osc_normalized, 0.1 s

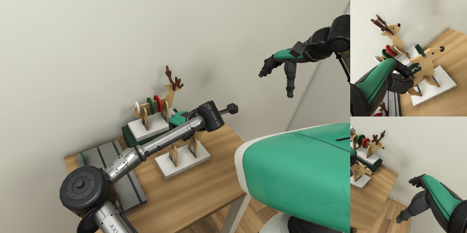R 453 -267 318, 0 0 -100, 100 0 0, 96, tips 15 -12 123, 21 106 124, 4 106 125, -13 107 122, -28 104 102. L 519 7 137, 5 8 -100, -100 -7 -6, 2, tips 15 -38 124, 24 -55 126, 6 -55 125, -10 -42 58, -22 -41 52. Base. Camera 51 272 730, 65 -32 -68, -43 -90 2

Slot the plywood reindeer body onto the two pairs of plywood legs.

[0.000, 0.000, 0.000, 0.000, 0.000, 0.000, -1.00, 0.000, 0.000, 0.000, 0.000, 0.000, 0.000, 0.000, 0.000, 0.000, 0.000, 0.000, 0.000, 0.000, 0.000, 0.000, -0.002, -0.003, -0.002, -0.039, -0.004, 0.005, 1.00, 0.000, 0.000, 0.000, 0.000, 0.000, 0.000, 0.000, 0.000, 0.000, 0.000, 0.000, 0.000, 0.000, 0.000, 0.000, 0.000, 0.000, 0.000]
